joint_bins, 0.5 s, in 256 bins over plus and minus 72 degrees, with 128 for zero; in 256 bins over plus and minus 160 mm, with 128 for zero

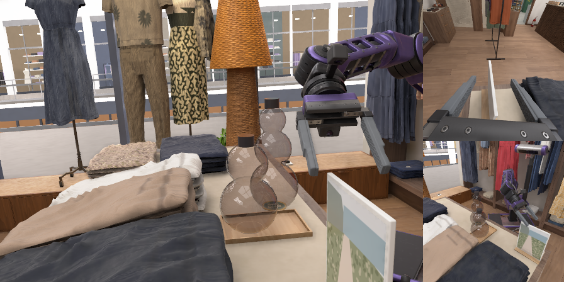R joints -63 53 21 47 -141 -50 -72, 106 790 255, -50 70 -51, 81 58 0, 80. Torso joints 74. Camera -57 1247 401, 65 -73 -22, -75 -65 -6

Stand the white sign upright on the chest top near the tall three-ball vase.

126 132 129 127 129 131 126 140 128
